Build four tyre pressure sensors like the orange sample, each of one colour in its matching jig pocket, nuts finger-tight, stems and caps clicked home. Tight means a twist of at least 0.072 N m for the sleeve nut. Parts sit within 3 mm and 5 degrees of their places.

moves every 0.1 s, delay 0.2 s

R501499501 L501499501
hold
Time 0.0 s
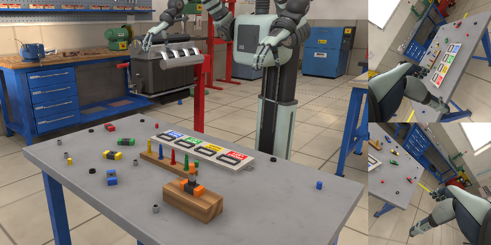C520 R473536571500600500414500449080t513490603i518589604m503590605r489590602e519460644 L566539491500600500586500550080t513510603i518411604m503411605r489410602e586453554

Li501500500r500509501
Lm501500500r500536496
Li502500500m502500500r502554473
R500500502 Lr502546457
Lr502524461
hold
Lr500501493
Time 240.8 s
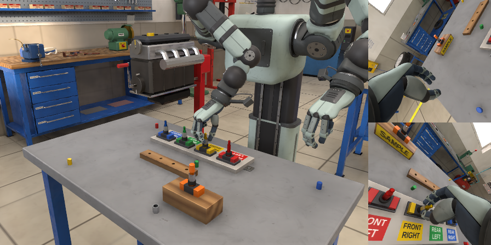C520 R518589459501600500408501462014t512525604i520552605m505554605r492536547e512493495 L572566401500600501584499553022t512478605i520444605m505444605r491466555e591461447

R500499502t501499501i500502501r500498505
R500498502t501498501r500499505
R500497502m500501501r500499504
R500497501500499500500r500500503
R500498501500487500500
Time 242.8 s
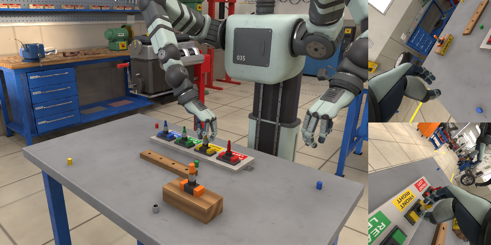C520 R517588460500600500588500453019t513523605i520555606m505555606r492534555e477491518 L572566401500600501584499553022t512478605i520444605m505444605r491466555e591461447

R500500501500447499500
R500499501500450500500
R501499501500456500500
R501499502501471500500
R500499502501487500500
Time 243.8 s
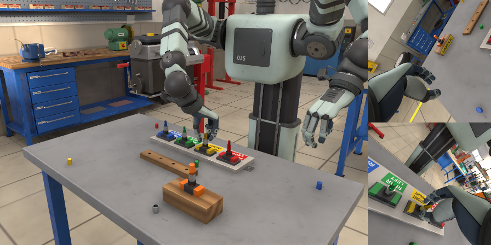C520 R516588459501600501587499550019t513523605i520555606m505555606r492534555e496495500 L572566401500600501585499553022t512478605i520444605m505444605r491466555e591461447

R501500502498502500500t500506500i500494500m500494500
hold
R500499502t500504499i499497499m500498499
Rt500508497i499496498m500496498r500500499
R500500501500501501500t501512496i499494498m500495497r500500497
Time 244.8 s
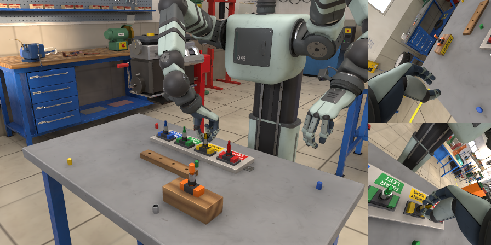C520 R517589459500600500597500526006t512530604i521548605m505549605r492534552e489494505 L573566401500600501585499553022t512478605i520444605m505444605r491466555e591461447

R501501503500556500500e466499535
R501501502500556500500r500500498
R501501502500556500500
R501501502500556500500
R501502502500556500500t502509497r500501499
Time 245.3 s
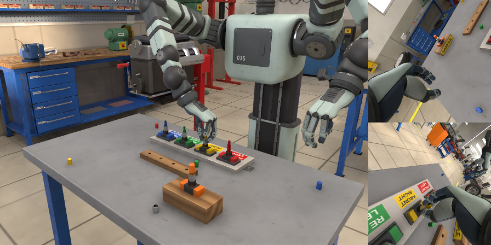C520 R517589460500600500575500434006t512530604i521548605m505549605r492534549e474492521 L572566401500600501585499553022t512478605i520444605m505444605r491466555e591461447

R501502501499551500500e509497490
R501502501500547500500e515500481
R502502501500544500500t503509497r499501499
R502502501500542500500
R502502501500542500500
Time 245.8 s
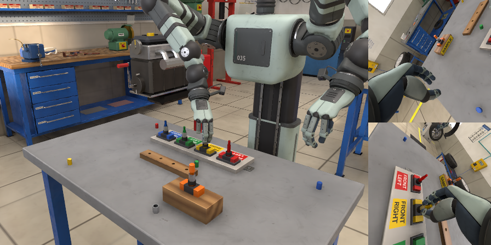C520 R517589460501600500496500400006t512530604i521548605m505550605r492535548e480490515 L572565401500600501584499553022t512478605i520444605m505444605r491466555e591461447

R501502501500544500500e550502463
R501502501500547501500
R501502500500548501500
R501502500500548500500
R501502501500538500500
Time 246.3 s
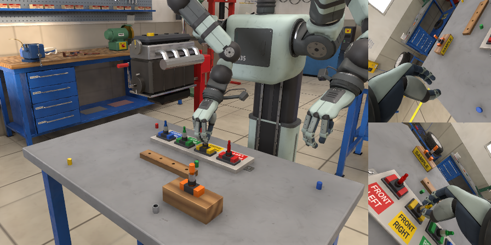C520 R518589459500600500426500433006t513530604i521548605m505549605r491535547e504490498 L573566401500600501584499553022t512478605i520444605m505444605r491466555e591461447

R501502502500521500500
hold
hold
Rt502507498m500497499r500501500
R501501501t501503499i499499499m500499499
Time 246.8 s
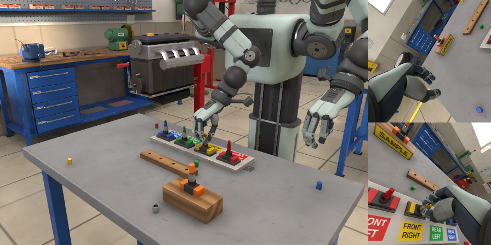C520 R518589459500600499407500462006t513530604i521548605m505549605r491535547e512493495 L572566401500600501585499553022t512478605i520444605m505444605r491466555e590461447

Rt500499500i500501500m500501500r500499500
Rr500499500
Rt500499500i500501500m500501500
Rt500499500i500501500m500501500
Rt500497500i500503500m500503500
Rt500497500i500504500m500504500
Rm500504500
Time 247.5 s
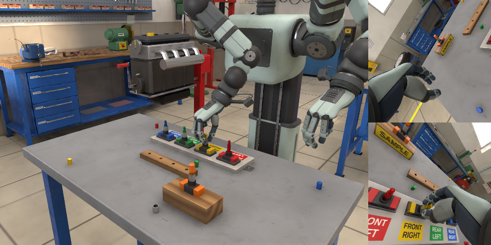C520 R518589459500600500407500462010t512528604i521550605m505552605r491535547e512493495 L572566401500600501585499553022t512478605i520444605m505444605r491466555e591461447

Rt500499500i500501500m500502500
Rt500499500i500502500r500499503
R500498502t500498500r500499504
Ri499501500r501498505
R500497501r501499505
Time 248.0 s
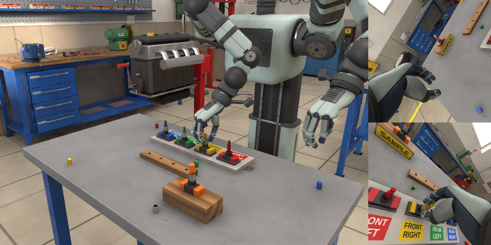C520 R518589459500600500407500462017t512525604i521554605m505555605r491534549e512493495 L572566401500600501584499553022t512478605i520444605m505444605r491466555e591461447

R500497501500498500500t500499501m500500501r500500504
R499498502500485500500
R499499502500469500500
R499500503500457500500r500500501
R500500503500452500500
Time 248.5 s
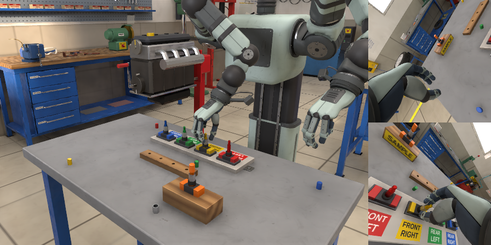C520 R518589459500600500418500443019t512523605i520555605m505556606r491534555e508490497 L573566401500600501585499553022t512478605i520444605m505444605r491466555e591461447

R500499503500453500500e454490529
R500499502500455500500
R500499501500457499500
R499499501500457499500
R499499501499457499500
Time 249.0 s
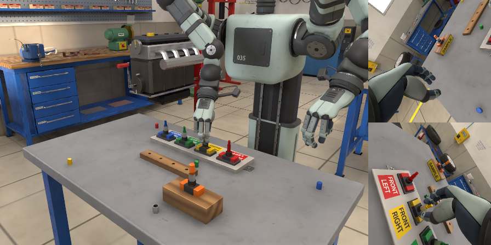C520 R518589460500600501484501401019t512523605i520555605m505556606r491534555e485487512 L572566401500600501585499553022t512478605i520444605m505444605r491466555e591461447

R500499501499454499500
R500499501500450500500
R499499501500447500500
R499500501500446500500
R500500500500447500500
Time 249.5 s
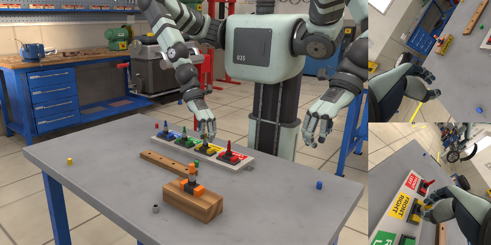C520 R517588460500600500563500422019t512523605i520555605m505556606r491534555e474490521 L572566401500600501585499553022t512478605i520444605m505444605r491466555e591461447

R500499500500447500500
R500499501500448500500
R500499501501448500500
R501500501501451500500
R501500501500456500500
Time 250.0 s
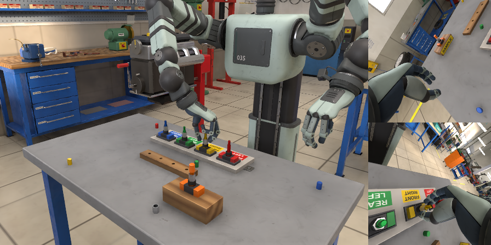C520 R517589459500600499600500496019t512523605i520555605m505556606r491534555e481492512 L572566401500600501584499553022t512478605i520444605m505444605r491466555e591461447

R500499502500471500500
R500499502500488500500
hold
R499500503500500500500
Rt500502500m500498500
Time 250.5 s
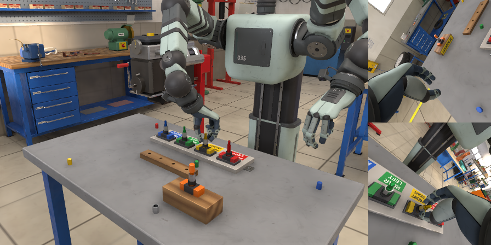C520 R517589459501600499588500548019t512523605i520555605m505556606r491534555e495494501 L573566401500600501584499553022t512478605i520444605m505444605r491466555e591461447

R500499501501501500500t500506500i500496500m500495500
R500499501501502501500m500494500
Ri500495500m500495500
Rt501503499i500499500m500498499
Rt501507498i500498499m500497498r500500499
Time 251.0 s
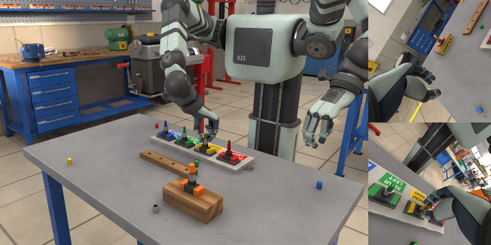C520 R517589459500600500589500546010t512528605i520551605m505551606r491534555e495495501 L573566401500600501585499553022t512478605i520444605m505444605r491466555e591461447

Rr500500497
R500500502500506500500i500498499m500496498
R500502502500514500500t500507498i499497499m500495498
R500502502500529500500r500500498
R500501503499544500500r500500498e463499528
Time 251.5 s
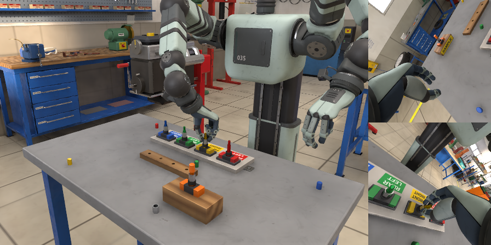C520 R517589459500600501593500538007t512530604i520550605m506550605r491534553e493494502 L573566401500600501585499553022t512478605i520444605m505444605r491466555e591461447

R499501503499553500500t501508497r500500498
R499501503500556500500t502509497i499496499r500500498
R500501502500556500500t502510497i499495499m499495498r500500498
R501501502500555500500m499494498r500501498
R501501502500556500500r500501498
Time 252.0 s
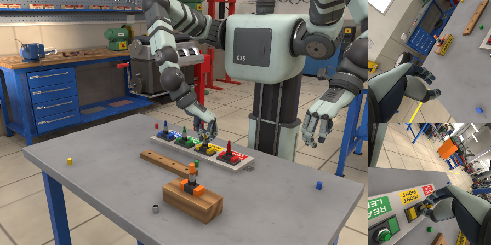C520 R517589460500600501588500452007t512531604i520550605m505550605r491534550e476492518 L572566401500600501585499553022t512478605i520444605m505444605r491466555e591461447

R501501501500555500500
R501501501499552501500e509496491
R501501501499549501500r500501499e515499482
R501502501500546501500
R501502501500544500500
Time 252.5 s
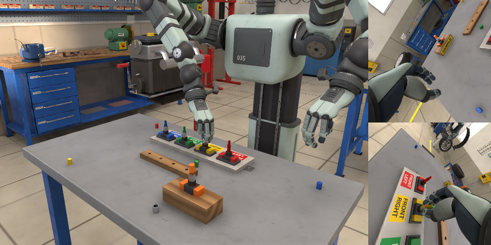C520 R517589460500600501521500402006t512531604i520550605m505549605r491535548e475490520 L572566401500600501584499553022t512478605i520444605m505444605r491466555e591461447

R501501501500543501500e546498462
R501501501500545501500
R500502500500547501500
R500501500500548501500
R500501501500547501500
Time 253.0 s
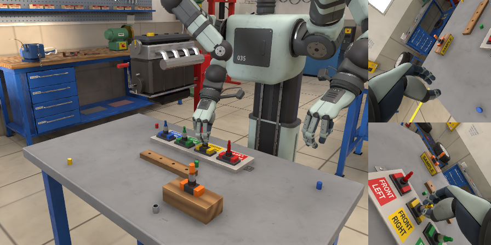C520 R518589460501600501445501416006t512531604i520550605m505549605r491536547e494488504 L573566401500600501584499553022t512478605i520444605m505444605r491466555e591461447

R501502501500538501500
R501501502500521501500
R500501502
hold
hold
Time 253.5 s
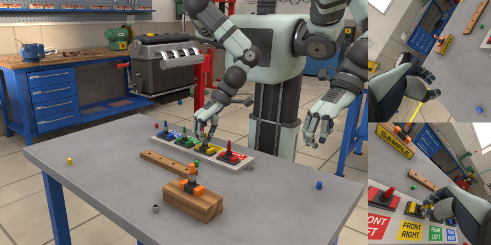C520 R518589459500600501408500462006t512531604i520550605m505549605r491536547e512493495 L573566401500600501584499553022t512478605i520444605m505444605r491466555e590461447

Rt501506498i500497499m500498499
Rt500501500i500499500m500499500
Rt500499500i500501500m500501500
Re502498500
Rt500499500i500502500m500501500
Rt500499500m500502500
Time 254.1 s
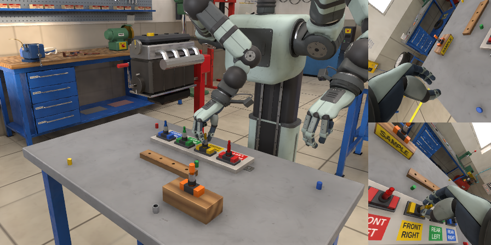C520 R517590459500600501408500462009t511529604i520551605m505550605r491536547e512493495 L572566401500600501585499553022t512478605i520444605m505444605r491466555e591461447

Rt500496500i500505500m500505500
R500499501i500504500
Ri500503500r500499502
Rt501498500i499500500r500499504
Ri500499500r500498505
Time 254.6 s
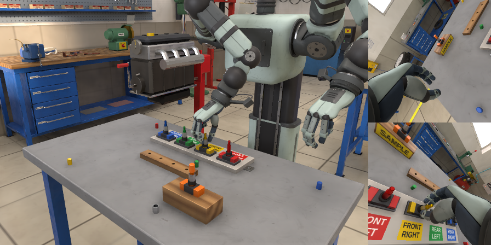C520 R517590459500600501408500462016t511525604i520555605m505554605r491536547e513492495 L572566401500600501585499553022t512478605i520444605m505444605r491466555e591461447

R500498501t501499500m501500500r500499505
Rr500499504
R500497502r500500503
R500498502500492499500
R500498502500476499500
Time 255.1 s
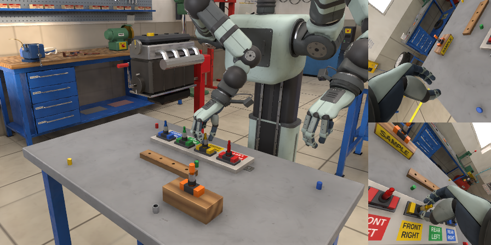C520 R517589459500600501408500462018t512524604i520555605m505555605r491533554e513492495 L572566401500600501585499553022t512478605i520444605m505444605r491466555e591461447

R499499502500462500500
R499500503500454500500
R500500503500452499500
R500499502500454499500
R499499502499455499500
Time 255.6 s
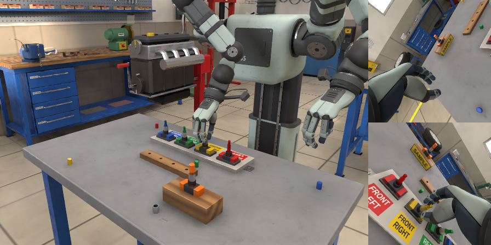C520 R517589460500600501442501419018t512524604i520555605m506555605r491534555e503487500 L572566401500600501585499553022t512478605i520444605m505444605r491466555e591461447

R499499502499456499500e448510539
R500499502500456499500
R500499501500453500500
R500499500500449499500
R500499500500447499500e489512507
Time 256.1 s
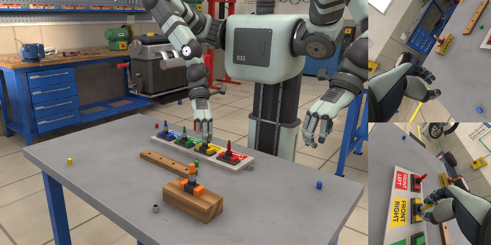C520 R517589460500600501517501401018t512524604i520555605m506555605r491534555e479488518 L572566401500600501585499553022t512478605i520444605m505444605r491466555e591461447

R499500501500446499500
R499500501500446499500
R499500501500446499500
R500499501500447500500
R500499501500447500500
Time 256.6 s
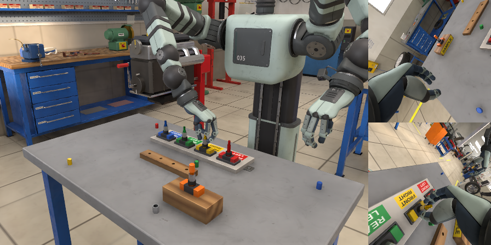C520 R517589460500600500590500456018t512524604i520555605m506555605r491534555e475492519 L572566401500600501584499553022t512478605i520444605m505444605r491466555e591461447

R501499501501449500500
R501499501501453500500
R501499501500464500500
R500499502500481500500
hold
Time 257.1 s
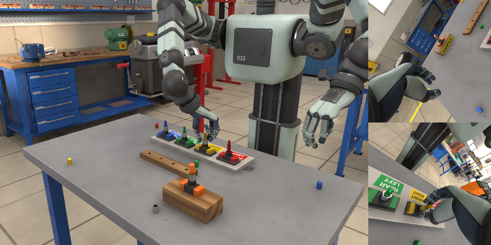C520 R517589459500600500591500542018t512524604i520555605m506555605r491534555e491494503 L573566401500600501584499553022t512478605i520444605m505444605r491466555e591461447

hold
hold
hold
R501500500500501500500t500501500i500499500m500499500
R501500500500502500500t500505500i500495500m500495500
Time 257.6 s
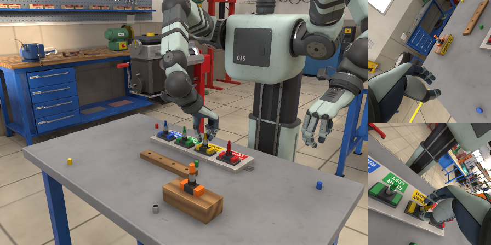C520 R516589459500600500586499551018t512524604i520555605m506555605r491534555e496495500 L572566401500600501585499553022t512478605i520444605m505444605r491466555e591461447

hold
Rt500505500i500495500m500495500
Rt500503499i500498499m500499499
R500500502499501500500t501506498i499497499m499498499r500500499
R500501502499507500500t501510496i499496498m499496497r500500497
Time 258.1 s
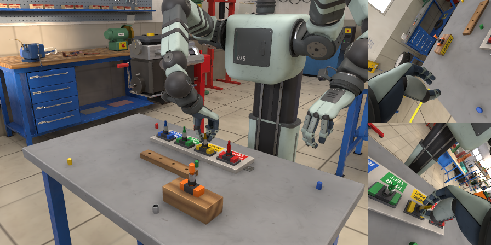C520 R517589459500600501587499550009t512528605i520550606m506551605r491534555e495495500 L572566401500600501584499553022t512478605i520444605m505444605r491466555e591461447

R500502502500516500500
R500502502500532500500t501505499m500497499
R500501502500545500500i499497499r500500498e461500529
R500500503500552499500t501505499i499496499r500500498
R500501503500553500500t501507498m500497499r500500498
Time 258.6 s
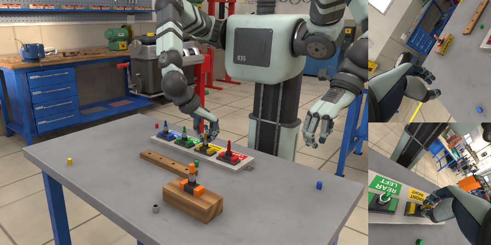C520 R517589459500600500598500519006t512530603i520550605m505550604r491534552e490494504 L573566401500600501585499553022t512478605i520444605m505444605r491466555e591461447

R501501502500554500500t501509497i499495499r500500498
R501501502500554500500r500501498
R501501502500553500500r500501498
R501501501500553501500
R501501501500554501500
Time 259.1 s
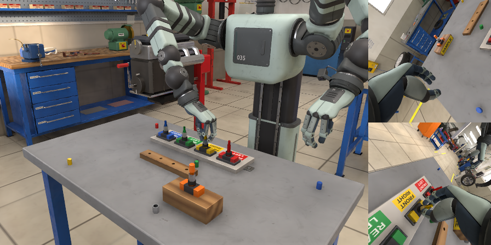C520 R517589460501600501572500430006t512530604i520549605m505550604r491534549e473493521 L572566401500600501585499553022t512478605i520444605m505444605r491466555e591461447

R501502501500553501500i499495498m500496498r500501499e514500482
R501502501500549500500e517508475
R501502501500544500500
R501501501500542501500e541501461
R501501500500543501500
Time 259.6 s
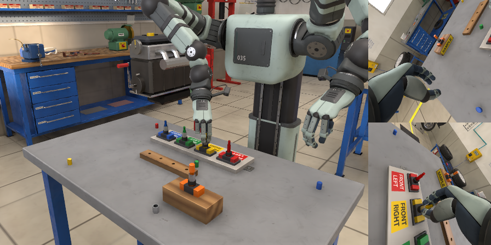C520 R517589460502600501482501402006t512531604i520549605m505549604r491536547e480492513 L572566401500600501584499553022t512478605i520444605m505444605r491466555e591461447

R501501500500536501500
R501501501500521501500
hold
hold
hold
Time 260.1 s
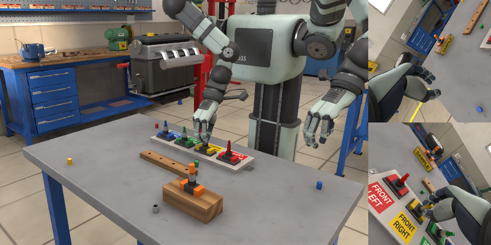C520 R518589459501600500439500421006t511531604i520549605m505550604r491536547e496493502 L573566401500600501584499553022t512478605i520444605m505444605r491466555e591461447

Rt502505499i499497500m500498500
Rt500501500i500499500m500499500
R500500501t500499500i500501500m500501500
hold
R500501502t500499500i500501500m500502500
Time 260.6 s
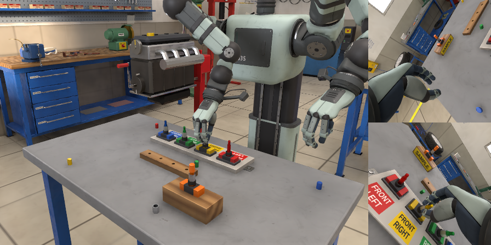C520 R518589459501600500439500421007t511530604i520549605m505550604r491536547e496493501 L573566401500600501585499553022t512478605i520444605m505444605r491466555e591461447

Ri500501500m500502500
Rt500498500i500503500m500503500
hold
hold
Rt501498500i500502500r500499503
R500499501t501498500m500501501r500498505
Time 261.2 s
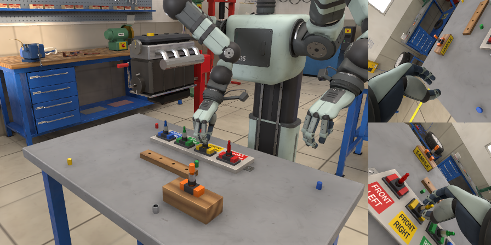C520 R518590459501600500439501421013t511527604i520553605m505553604r491536547e496493501 L572566401500600501584499553022t512478605i520444605m505444605r491466555e591461447

R500498501t501497500i500502500r500498505
Rr500499505
R500497502m501501500
R500497502500492500500
R500498502500476500500r500500501
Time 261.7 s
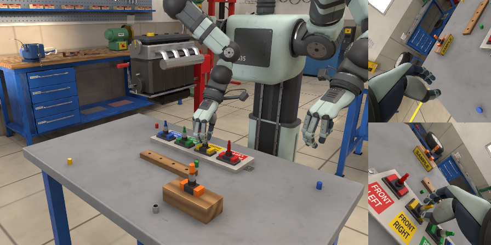C520 R518589459501600500439501421018t512524604i520555605m505555605r491533554e496492501 L572566401500600501585499553022t512478605i520444605m505444605r491466555e591461447

R499500502500463500500r500500501e458498530
R498500503500456499500e463490535
R499500502499453499500e477482532
R500498501499449499500e486484525
R500497500499446499500
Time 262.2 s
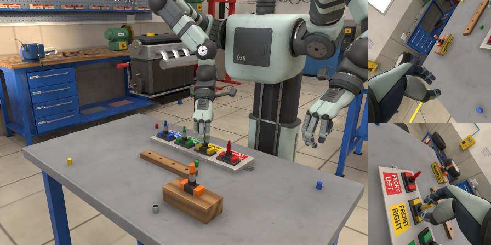C520 R517589460501600501496501400019t512524604i520555605m506555605r491534555e482487514 L572566401500600501585499553022t512478605i520444605m505444605r491466555e591461447

R500497500499444499500
R499499501499444499500
R498499500499443499500
R499500500500444500500
R500500501500448500500
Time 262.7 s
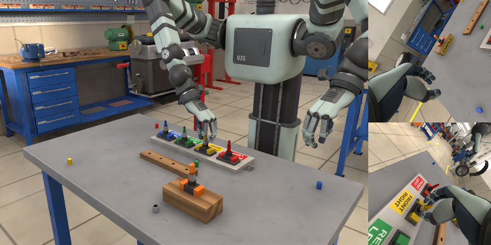C520 R517589460501600500580500441019t512524604i520555605m506555605r491534555e479488517 L572566401500600501585499553022t512478605i520444605m505444605r491466555e591461447

R501499501500455500500
R500499502500471500500
R500499502
R500499502501498500500
R500499502
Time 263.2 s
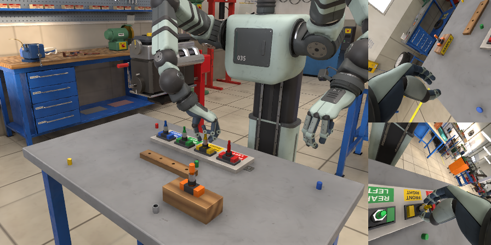C520 R517589459500600500600500500019t512524604i520555605m506555605r491534555e486491509 L573566401500600501584499553022t512478605i520444605m505444605r491466555e591461447

hold
Rm500499500
R500500501499502500500t501503500i500496500m500496500
R500499502499504500500
R500499502i500496500m500496500
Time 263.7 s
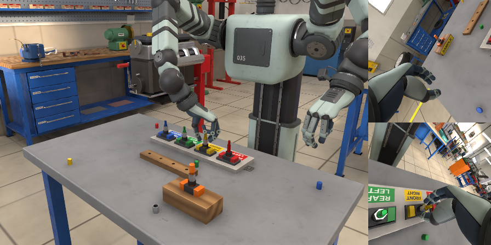C520 R517589459500600501600500501018t512524604i520555605m506555605r491534555e487491508 L572566401500600501585499553022t512478605i520444605m505444605r491466555e591461447

Rt500503500i500496500m500496500
hold
R500500501500501500500t500502501m500501500
R500501502500507500500t500499500i499500500m500499500
R500502502500515500500t500504499i499498499m499497499r500500499
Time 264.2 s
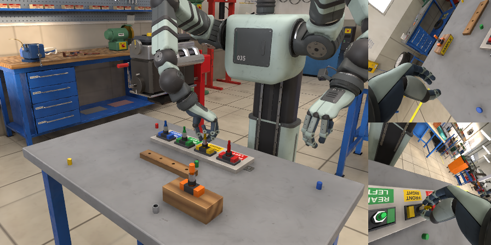C520 R517589459500600500600500497010t513527604i520549605m506550605r491534555e486491509 L573566401500600501585499553022t512478605i520444605m505444605r491466555e591461447

R499502502500528500500r500500497
R500501502500540500500t501505499i500497499m500496499
R500500502499547500500t501505499i499496499m500497499e481496523
R501500502499549500500t502506498m500497499r500500498
R501500502500549500500t502507498i499495499m500496499r500500498
